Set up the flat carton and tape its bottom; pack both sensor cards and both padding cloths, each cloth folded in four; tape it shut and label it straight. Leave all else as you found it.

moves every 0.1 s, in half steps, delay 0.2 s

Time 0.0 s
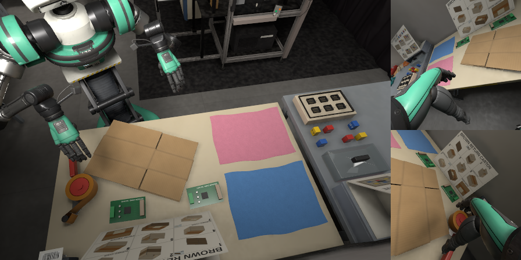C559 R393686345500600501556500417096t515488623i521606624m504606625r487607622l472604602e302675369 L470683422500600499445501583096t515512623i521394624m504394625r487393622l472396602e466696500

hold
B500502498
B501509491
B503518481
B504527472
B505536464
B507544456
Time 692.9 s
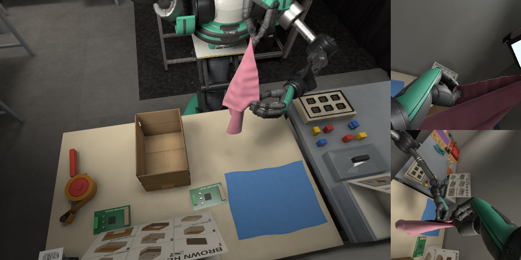C559 R536590370495595468599499483000t515551620i525554624m505555625r488550622l472552610e460587431 L544630353400502501501509600000t517455622i520443626m505445624r488449621l473447609e636658445

R500512521504498498500 L511494502486516480500
R499510523504498498500 L511492502486514480500
R500512521506498500500 L510494504483514480500
R502512523 L510492504483516480500
R502512523506498500500 L510494504484516478500
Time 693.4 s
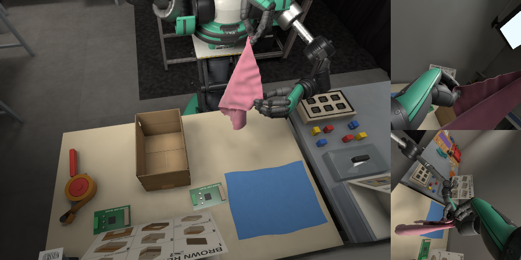C559 R536593376496596472599499485000t515551620i525554624m505555625r488550622l472552610e456589432 L547629354403521513517521596000t518455622i520442626m505445624r488449621l473447609e632658442

R503512524 L507494504484514478500m500507497
R502514525504498498500 L507494504484514478500
R500514527503496500500 L506496505486516480500
R502514528503496500500e485500508 L505496507486516480500t502470482i499525489r500501500
R505516528503496500500 L506496508484516478500l500501500
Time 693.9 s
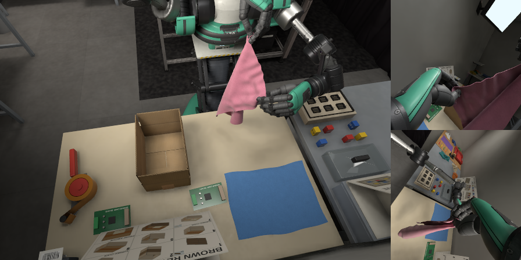C559 R537597382497597475599499486000t515551620i525554624m505555625r488550622l472552610e452590433 L550628356411541521535530589000t518454622i520442626m504448623r488449621l473447609e629653439

R505516531504496498500 L505496510484514478500
R504516532506496500500 L504496511484514478500
R504516532504496501500 L504496511484516478500m500504498
R505518531503496500500 L502494513485516481500i497527488
R507520532503496500500 L502494513485516481500
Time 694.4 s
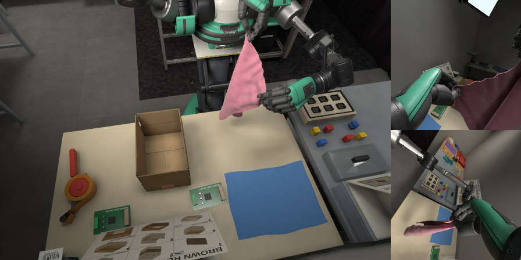C559 R538601390498598478599500490000t515551620i525554624m505555625r488550622l472552610e448591434 L551629358424560525552534578000t520452621i522441627m504450622r488450621l473448609e626647436

R505520534504496498500 L502496513484516478500
R504520532504496498500e488502508 L499496513484516478500
R505520531503496500500 L498496514484514478500
R505520531504496501500 L498496514484514478500
R505520531504496501500 L498494514484516478500
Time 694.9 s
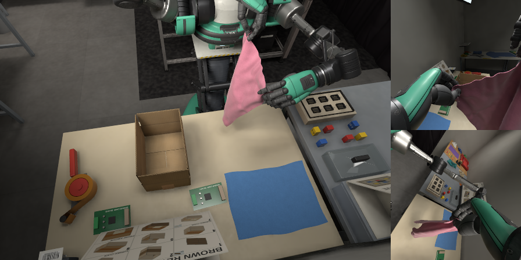C559 R539606398499598481600499494000t515551620i525554624m505555626r488550622l472552610e445593435 L552629361440576525569533565000t519452621i522441627m504451622r488450621l473448609e623640433

R505522528504496498500 L497496513486516480500
R503524527504496498500 L495498512486516480500e491472498
R502524525503494500500i495482492 L494498513483516480500
R503526527503494500500 L494498513483516480500
R505526525503494500500 L494498516484514478500
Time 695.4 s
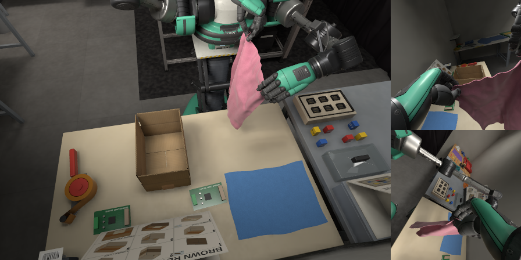C559 R540613405500599484600500497000t514551620i524554624m505555626r488550622l472552610e442595436 L552629364459589520582527550000t519451621i522441627m504451622r488450621l473448609e621634432

R505528525504494501500i497481491 L495500515484514478500
R503528524504494501500e493504502 L494502516484516478500
R503530524503496500500 L493502515486516480500
R503530524503496500500 L494502516486516480500
R503532524503494500500 L494504516485516481500
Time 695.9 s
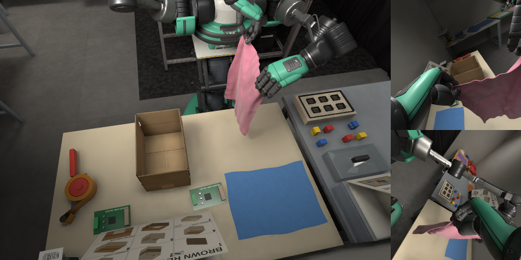C559 R541620412500599486600500503000t514551620i523554625m504556626r488550622l472552610e440597436 L552629368478597510592517535000t519451621i522441627m504452621r488450621l473448609e619629432

R503532521503494500500 L494502516483516480500
R503530518503496500500 L494502516485514481500
R504526517503496500500 L495502515488512484500
R502520513503496500500 L498502511492508488500
R502512510 L499502507495506490500r500501500
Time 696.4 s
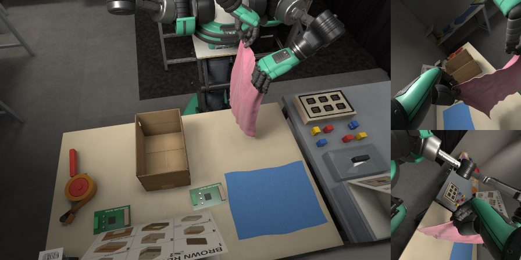C559 R542628417501599489600500507000t514551620i523554625m504556626r488550622l472552610e438600435 L551630371496600498598505520000t519451621i522440627m504452621r488450621l473448609e618626432

R500506506
hold
R500500500 L499498502
hold
hold
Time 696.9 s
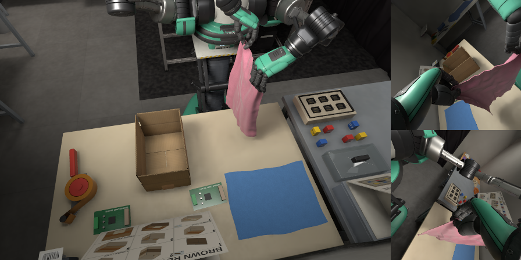C559 R543630419501599490600500508000t514551620i523554625m504556626r488550622l472552610e437601435 L551631372501600495599500517000t519451621i522440627m504452621r488451621l473448609e618625432

hold
hold
hold
hold
hold
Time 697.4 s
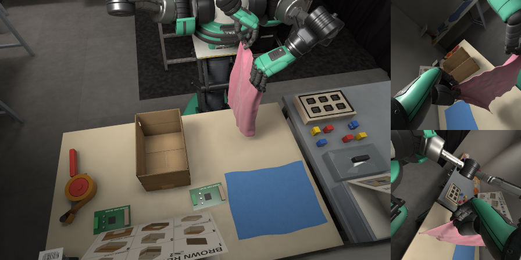C559 R543630419501599490600500508000t514551620i523554625m504556626r488550622l472552610e437601435 L551631372501600495599500517000t519451621i522440627m504452621r488451621l473448609e618625432

hold
hold
hold
hold
hold
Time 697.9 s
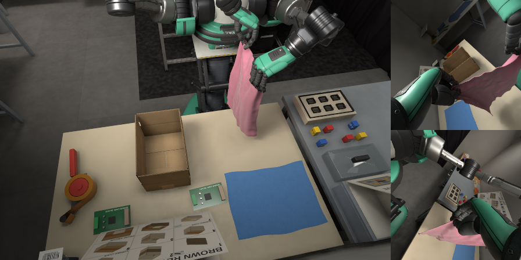C559 R543630419501599490600500508000t514551620i523554625m504556626r488550622l472552610e438601435 L551631372501600495599500517000t519451621i522440627m504452621r488451621l473448609e618625432

hold
hold
B497500500
B487500500
B473500499
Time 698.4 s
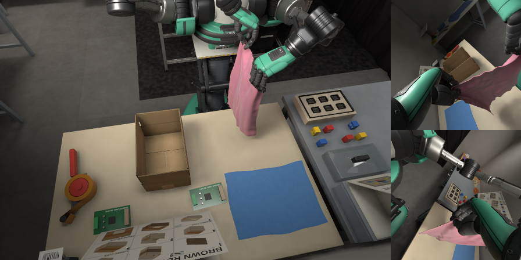C559 R543630419501599490600500508000t514551620i523554625m504556626r488550622l472552610e438601435 L551631372501600495599500517000t519451621i522440627m504452621r488451621l473448609e618625432

B466500499
B471500499
B485500500
L505506485500500500500
hold
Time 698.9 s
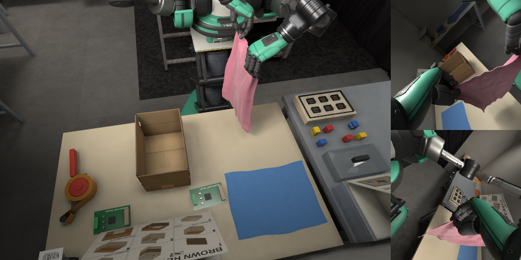C559 R540630434501599489600500508000t514551620i523554625m504556626r488550622l472552610e435601447 L548629388501600494599500516000t519451621i522440627m504452621r488451621l473448609e615625444

L503508484
hold
hold
hold
hold
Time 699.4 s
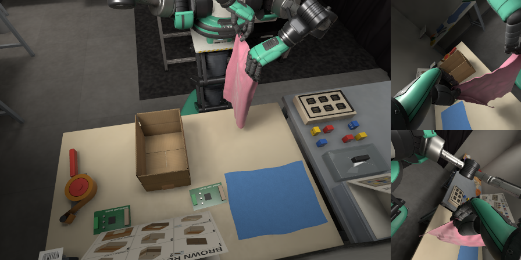C559 R540631431501599490600500508000t514551620i523553625m504556626r488550622l472552610e435601447 L548631384501600495599500516000t519451621i522440627m504452621r488451621l473448609e616625444

hold
hold
hold
hold
hold
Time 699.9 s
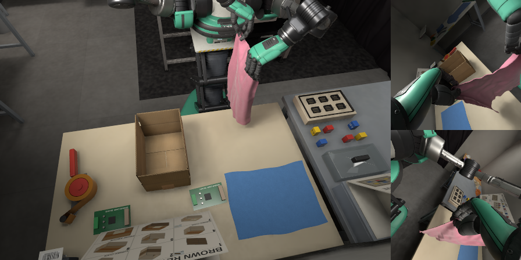C559 R540631431501599490600500508000t514551620i523553625m504556626r488550622l472552610e435601448 L548631384501600495599500516000t519451621i522440627m504452621r488451621l473448609e616625445

hold
R508500494 L509502492
R515500492500498500500 L518500489
R525500490502496501500 L527500484
R532500488502496501500 L533500481
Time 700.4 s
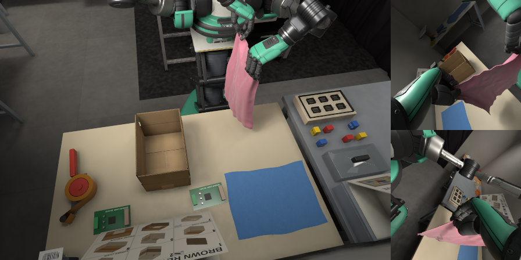C559 R541630431501599490600500508000t514551620i523554625m504556626r488550622l472552610e436600447 L549631384501600495599500516000t519451621i522440627m504452621r488451621l473448609e616625445

R536500486503496500500 L537500479
R535502488501496498500 L535500481
R533502489500494500500 L534500485
R532502493500494500500 L535502488
R534502495503496500500e532490488 L535502490500498500500
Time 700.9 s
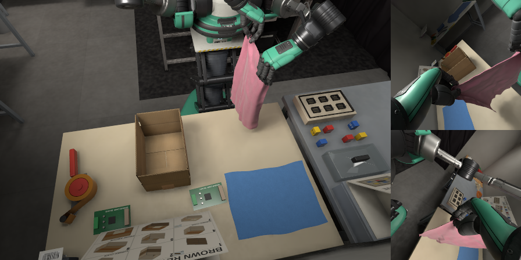C559 R549631428501600491599500512000t514551620i523553625m504556626r488550622l472552610e443599442 L558631379501600495599500516000t519451621i522440627m504452621r488451621l473448609e616625445

R534504498503496500500 L535504493
R534504500 L535502499
R534504503500496500500 L536504502
R536506507 L536504505
R540508509 L539508507
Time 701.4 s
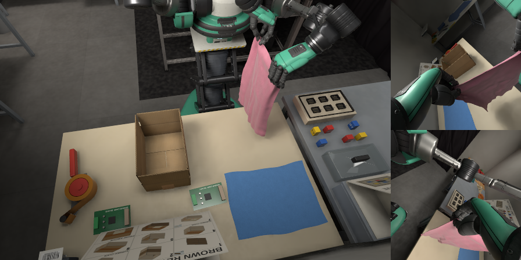C559 R558632427501600493599500516000t514551620i523553625m504556626r488550622l472552610e452597439 L567632377501600495598500517000t519451621i522440627m504452621r488451621l473448609e619625446

R542512510e534490495 L542512510
R540514509e535490496 L542514510
R534516506e528494495 L536516507
R527518505e521500494 L524520505
R513524503e510504495 L511524502
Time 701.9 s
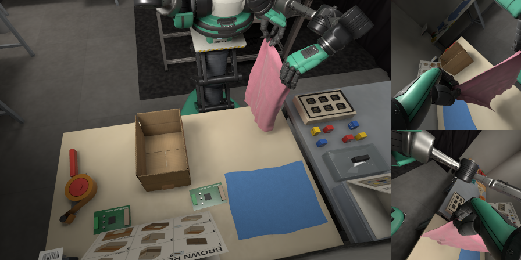C559 R568635429501600493599501517000t514551620i523553625m504556626r488550622l472552610e461595436 L577635379501600494599500517000t519451621i522440627m504452621r488451621l473448609e625628449

R500530500e498508496 L500528500
R491532498e490508496 L493532499e509512505
R487534499 L489534498
R483528498 L483528498
R476522497 L476522497
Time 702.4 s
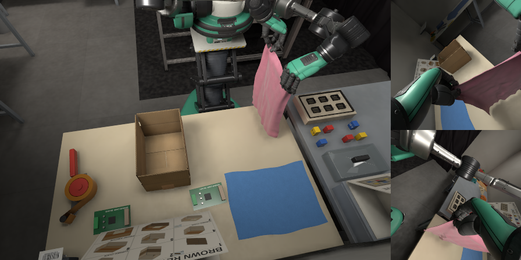C559 R570642429501600493599500517000t514551620i523553625m504556626r488550622l472552610e463596435 L579642379501600495599500517000t519451621i522440627m504452621r488451621l473448609e629632450

R468516494 L468516494
R464514493 L464512493
R461512493 L461512493
R460512494e462510510 L460514494
R464514495 L463516494
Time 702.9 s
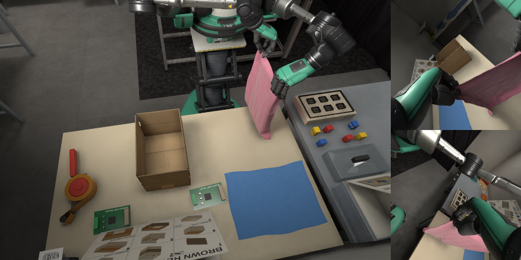C559 R563647428501600493599500517000t514551620i523553625m504556626r488550622l472552610e456600435 L572647378501600495599500517000t519451621i522440627m504452621r488451621l473448609e627635449

R467516495 L467516495
R468518494 L468516494
R467520495 L468518494
R468520494 L468520494
R470520495 L470520495
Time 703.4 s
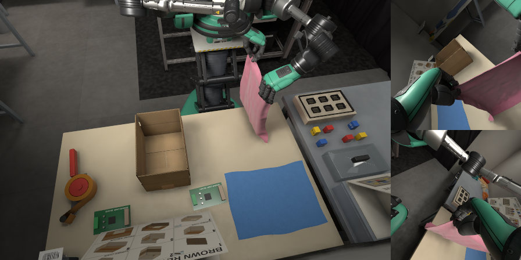C559 R554652426501600493599500517000t514551620i523553625m504556626r488550622l472552610e447603437 L562651376501600495599500517000t519451621i522440627m504452621r488451621l473448609e622636447

R470520495 L470520495
R471522496e474512512 L471522496e488502495
R470522495 L471522496
R471520496 L471520496
R471522496 L470522495
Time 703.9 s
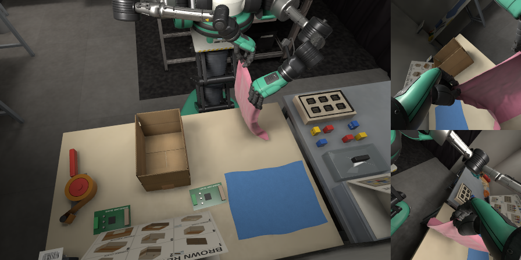C559 R546657425501600493599500517000t514551620i523553625m504556626r488550622l472552610e440608439 L554657375501600495598500517000t519451621i522440627m504452621r488451621l473448609e619638445

R473524495 L473522495
R471524494 L473524495
R471524496 L473524495
R471522496 L473524495
R473524495 L471524496
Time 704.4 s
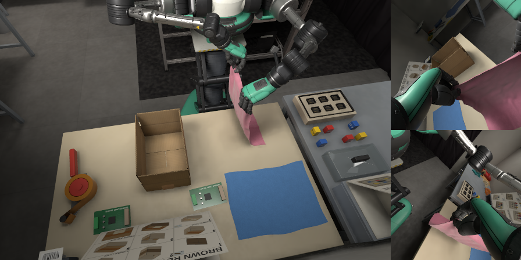C559 R538663423501600493599500517000t514551620i523553625m504556626r488550622l472552610e434613441 L547663373501600495599500517000t519451621i522440627m504452621r488451621l473448609e615640443

R473526495 L473524495
R474526496e483510514 L474524496
R474524496 L474524496
R474524496 L474526496
R474526496 L474526496
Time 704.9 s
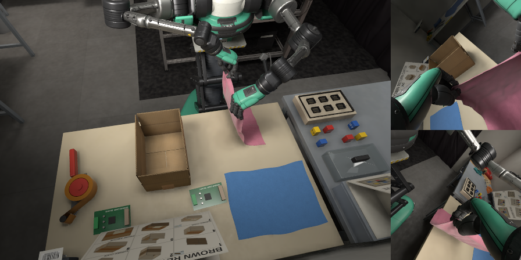C559 R531670422501600493599500517000t514551620i523553625m504556626r488550622l472552610e428617445 L540670372501600495598500517000t519451621i522440627m504452621r488451621l473448609e610643442

R474526496 L474528496
R474528496 L474528496498500499500
R474528496 L477528496
R477526496 L479524497
R481522497 L481520497
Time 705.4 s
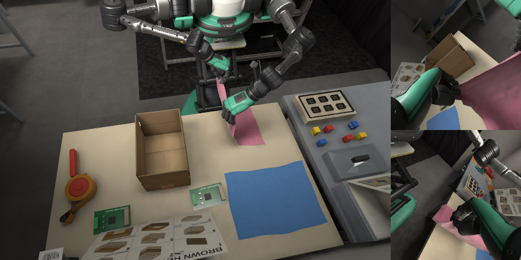C559 R524677421502600493599500517000t514551620i523553625m504556626r488550622l472552610e423622449 L533677371501600495598500517000t519451621i522440627m504452621r488451621l473448609e605646441

R489516498 L487516497
R491510498 L490512499
hold
R497502500
L500498500
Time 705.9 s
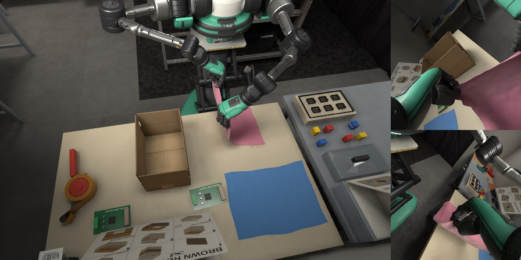C559 R521682420501600493599500517000t514551620i523553625m504556626r488550622l472552610e421625451 L529682370501600495598500517000t519451621i522440627m504452621r488451621l473448609e602648440

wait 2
R504504501 L503506500
R508512499 L507514498e506500502
R514520499 L513522498
R517524499 L517524496500502500500
R518526500 L517528499
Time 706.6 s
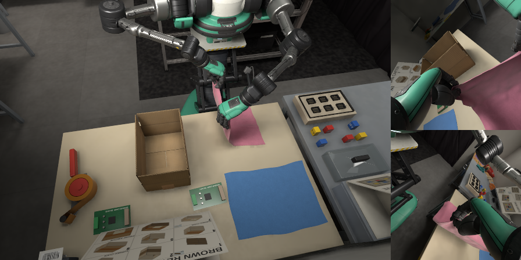C559 R521683420501600493599500517000t514551620i523553625m504556626r488550622l472552610e421626450 L530683370501600495598500517000t519451621i522440627m504452621r488451621l473448609e602648440

R518524500 L518524500
R519524503500500503500 L520524501500500503500
R519522503 L521524503
R523522504499500504500e525488477 L520522504499500504500
R523522504498500506500e529484475 L522522506499500507500
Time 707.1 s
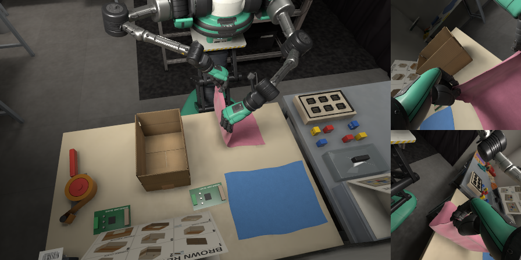C559 R526690420500600493599501517000t514551620i523553625m504556626r488550622l472552610e425626445 L534690370500600495599501517000t519451621i522440627m504452621r488451621l473448609e605651442

R524520505499500507500 L523522504499500507500
R524520505499500507500 L524522505499500507500
R524518505498500506500 L524518505499500507500
R524520505498502506500 L527520505499500507500
R526520504499502507500 L526520504499500507500
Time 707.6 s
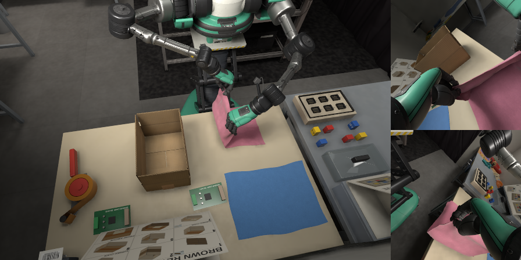C559 R532695421495600493598506517000t514551620i523553625m504556626r488550622l472552610e432623439 L540695371495600494598506516000t519451621i522440627m504452621r488451621l473448609e611657444

R527520505499500507500 L526520504499500507500
R526518507499500507500 L527520505499500507500
R524518505498500506500 L526520507499500507500
R527518505498500506500e541490480 L526518507498500506500
R527520505498500506500e544492480 L526520507498500506500
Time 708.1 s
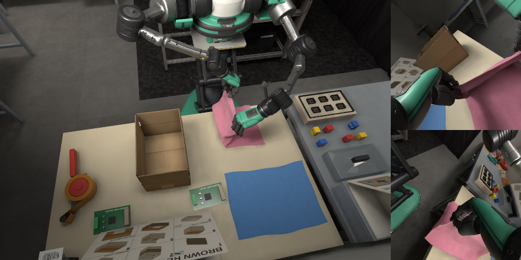C559 R538701422488599492598513516000t514551620i523553625m504556626r488550622l472552610e442621432 L546701372488599493598513516000t519451621i522440627m504452621r488451621l473448609e617662448

R526518504499500507500e545494481 L527520505499500507500
R524518505500500506500e540496484 L524520505499500507500
R526520507499500504500 L524520505499500507500
R526520507498500506500 L524522505500500506500
R526518504499500507500 L526518504499500507500e514506512
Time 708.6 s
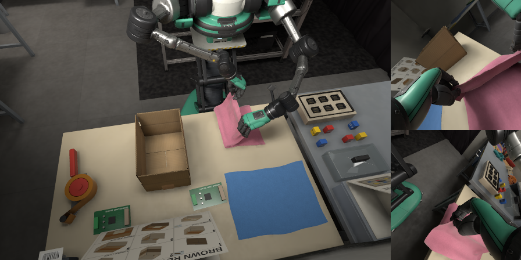C559 R544706423483598491597519516000t514551620i523553625m504556626r488550622l472552610e453619427 L553706373482598491597519516000t519451621i522440627m504452621r488451621l473448609e621666453

R524520505499500507500 L527520505499500507500
R524520505498500506500 L527520505498500506500
R526520507498500506500 L524520505499500504500
R527518505499500504500 L524518505499500507500
R526518504499500504500 L524518505499500507500
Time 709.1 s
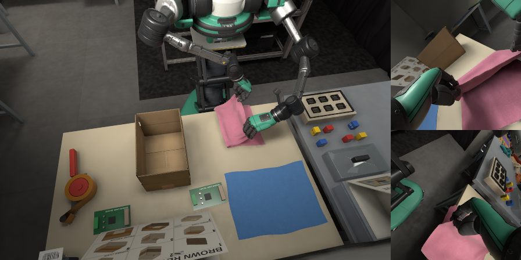C559 R551711425477597489596525516000t514551620i523553625m504556626r488550622l472552610e464620424 L559711374477597491596525516000t519451621i522440627m504452621r488451621l473448609e625669456

R523516504498500506500 L524518505500500506500
R519514506 L520514504499500504500
R515510505499500504500 L516512503499500504500
R510508501 L510508504
L504502501
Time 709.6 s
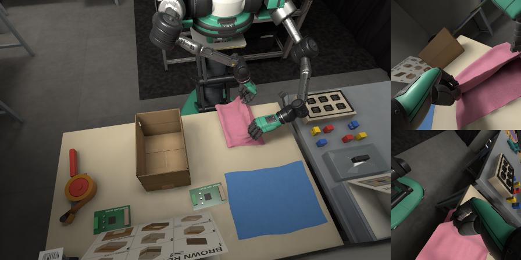C559 R557716426472595488594530516000t514551620i523553625m504556626r488550622l472552610e474622422 L565716375471595490594530516000t519451621i522440627m504452621r488451621l473448609e627672459

R502500501
hold
hold
hold
R503502500500500503500 L504502501500500503500
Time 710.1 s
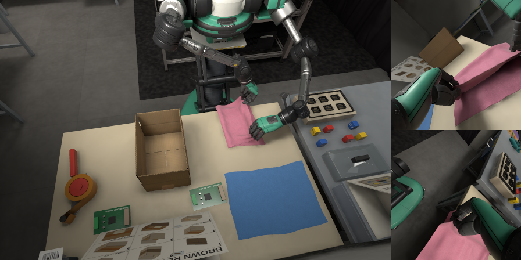C559 R558717426471595488594531516000t514551620i523553625m504556626r488550622l472552610e476622422 L567717375470595490594531516000t519451621i522440627m504452621r488451621l473448609e627673460

R507506501500500506500 L507506501499500504500
R513508501499500507500 L513510501499500507500
R516510500498500509500 L517512502498500509500
R517512502498498511500t506525484e531518498 L517510502498500511500
R517512502498498511500e531522498 L518510500498500511500
R516510500498500509500e525522498 L514510499498500509500
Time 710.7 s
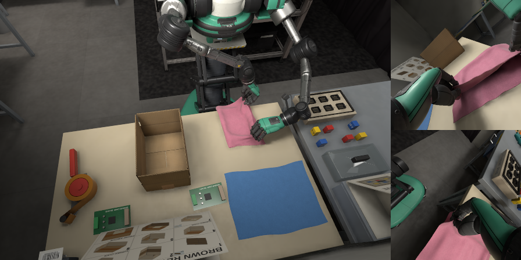C559 R560718426466593488592535516000t514551620i523553625m504556626r488550622l472552610e481623421 L569719375466593489592536515000t519451621i522440627m504452621r488451621l473448609e627674461

R513508501496500507500e520520499 L513510501499500507500
R510504501498500506500e514520499 L510506501499500507500
R506504502499500504500e508518499 L507504501
hold
R502500501
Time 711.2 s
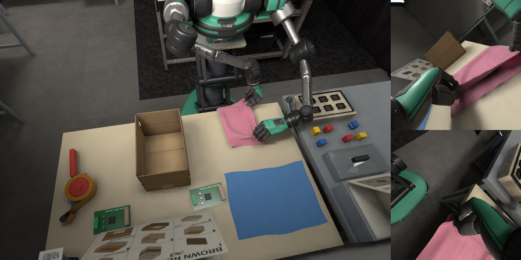C559 R564721426459590486589543516000t514551620i523553625m504556626r488550622l472552610e487629421 L573721375458590488589543515000t519451621i522440627m504452621r488451621l473448609e626677462

L500502500
R500500500
hold
hold
Lt501473483
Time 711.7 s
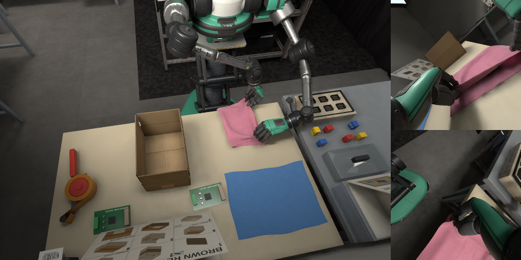C559 R564721426458590486589544516000t514551620i523553625m504556626r488550622l472552610e488630421 L573721375458590488589544515000t519451621i522440627m504452621r488451621l473448609e626676462

Rt504516491i497487494m500491495r500502500l500502500 L502498501t500481490i498522491m501500500r500498500l499498500
R503500500t502496500i497500498m500500498r500508500l500505500 Lt497502500i499508497m500491503r500492500l500494500
Rt501486504i498503500m500501499l499507500 L504498501t496511503i499503498m500491503r500492500l499493500
Rt502478505i498510501m500507500r500508499l500511500 L504498501500498500500t495519503i498497498m499486503r500489500l500489500
R502498501i499506501m500503500r500505500l500506500 Lt496514503i499500499m500493502r500496500l500496500
Rt502485502i499509501m500507500r500508500l500507500 Lt498513501i499493500m500491501r500493500l500493500
Rt500492500i500507500m500507500r500509501l500507500 Lt500508500i500492500m500493500r500492500l500492500
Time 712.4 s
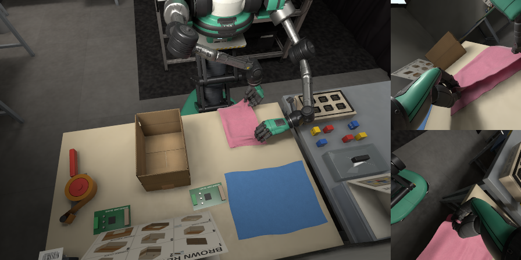C559 R565721426458590486589544515004t514540623i521558625m504559625r488558621l472560610e488630421 L574721375458590487589544515004t516461623i521442625m504442624r488442621l472441609e626676463

R500500500t500496500 Li500491500m500493500l500492500
Rm500503500 Li500494500
Lm500499500
Li500501500
Lm500501500
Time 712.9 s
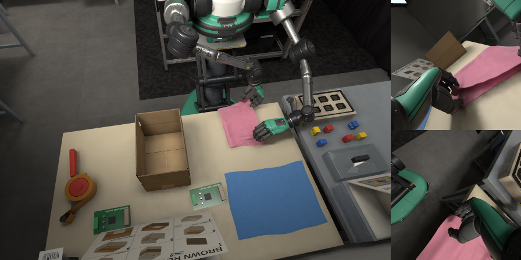C559 R565721426458590486589544515028t515525625i521568625m504568625r488568622l472570610e488630421 L574721375458590487589544516029t515474624i521431625m504431625r488432621l472430609e627677463

hold
Li500501500
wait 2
R504496501 L506496502
R510492504 L510492504
R517488504 L516488503
